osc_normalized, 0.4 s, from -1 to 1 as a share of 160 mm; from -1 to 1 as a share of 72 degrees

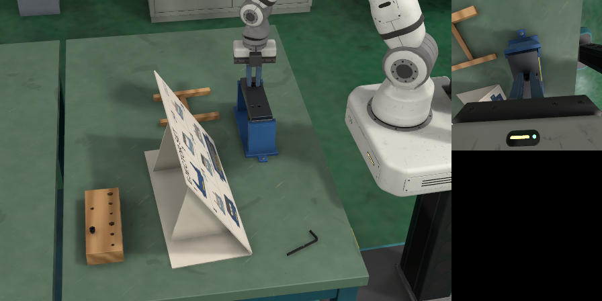R 387 -235 981, -1 0 -100, -99 15 1, 12. Base. Camera 807 1393 2195, -16 -74 -66, -98 20 1

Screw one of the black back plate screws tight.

[-0.002, 0.000, 0.000, -0.001, 0.001, -0.654, 1.00, 0.000, 0.000, 0.000]
